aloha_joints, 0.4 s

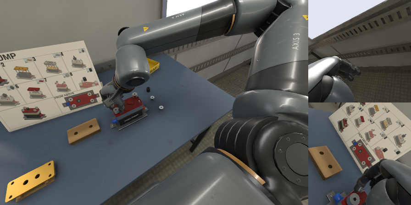R joints 116 81 -101 130 -95 51 -127, 432 -66 944, -1 0 -100, 91 42 -1, 15, tips 17 24 123, 26 69 125, 6 43 72, -13 40 64. L joints -35 59 64 135 60 -101 45, 313 565 1011, 0 1 -100, -70 -71 -1, 96, tips 17 13 122, 29 -106 123, 6 -107 125, -18 -107 121. Torso joints 532. Base. Camera 118 -42 1285, 57 -35 -74, -52 -85 0
[-0.617, 1.036, 1.123, 2.349, 1.055, -1.761, 0.778, 1.00, 0.017, 0.013, 0.122, 0.029, -0.106, 0.123, 0.006, -0.107, 0.125, -0.018, -0.107, 0.121, 2.025, 1.411, -1.767, 2.266, -1.664, 0.883, -2.213, 0.16, 0.017, 0.024, 0.123, 0.026, 0.069, 0.125, 0.006, 0.043, 0.072, -0.013, 0.040, 0.064, 0.532, 0.000, 0.000, 0.000]

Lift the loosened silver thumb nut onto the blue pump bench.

[-0.617, 1.038, 1.123, 2.349, 1.056, -1.762, 0.780, 1.00, 0.017, 0.013, 0.122, 0.029, -0.106, 0.123, 0.006, -0.107, 0.125, -0.018, -0.107, 0.121, 2.175, 1.077, -1.762, 2.169, -1.645, 1.421, -1.225, 0.17, 0.017, 0.024, 0.123, 0.025, 0.069, 0.125, 0.006, 0.044, 0.074, -0.013, 0.040, 0.065, 0.532, 0.000, 0.000, 0.001]
